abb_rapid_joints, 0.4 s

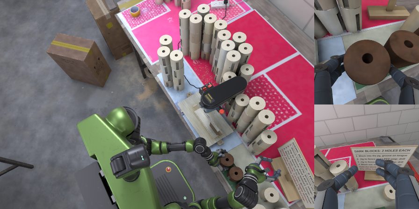R joints 12 10 141 42 -88 87, 587 -249 1147, 89 -15 -43, -17 -99 0, 40, tips 0 -29 145, 12 28 147, -12 28 147. L joints -31 -5 106 43 -63 70, 489 -91 816, 62 -32 -71, -46 -89 0, 76, tips 0 47 145, 12 -47 147, -12 -46 146. Torso joints 582. Base. Camera 153 -191 2319, 10 41 -91, 86 -49 -13
T_ROB_R: MoveAbsJ [12.1,9.8,141.3,42.3,-87.8,86.6], vmax, fine, tool0;
T_ROB_R: g_MoveTo 39.8;
T_ROB_R: Set_thumb [0.0,-28.7,145.0];
T_ROB_R: Set_index [11.5,28.0,146.7];
T_ROB_R: Set_middle [-11.5,28.4,146.9];
T_ROB_L: MoveAbsJ [-30.5,-4.9,105.9,43.3,-62.7,69.7], vmax, fine, tool0;
T_ROB_L: g_MoveTo 76.4;
T_ROB_L: Set_thumb [0.0,47.0,145.5];
T_ROB_L: Set_index [11.5,-46.9,146.7];
T_ROB_L: Set_middle [-11.5,-46.2,146.2];
Set_torso [582.3];
Set_base [0.0,0.0,0.0];

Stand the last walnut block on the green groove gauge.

T_ROB_R: g_MoveTo 39.7;
T_ROB_R: Set_thumb [0.0,-28.8,144.9];
T_ROB_R: Set_index [11.5,27.8,146.8];
T_ROB_R: Set_middle [-11.5,28.3,146.9];
T_ROB_L: MoveAbsJ [-30.5,-4.9,106.0,43.4,-62.7,69.7], vmax, fine, tool0;
T_ROB_L: g_MoveTo 87.4;
T_ROB_L: Set_thumb [0.0,53.7,145.3];
T_ROB_L: Set_index [11.5,-52.0,146.6];
T_ROB_L: Set_middle [-11.5,-51.3,146.1];
Set_base [0.0,-0.1,0.0];
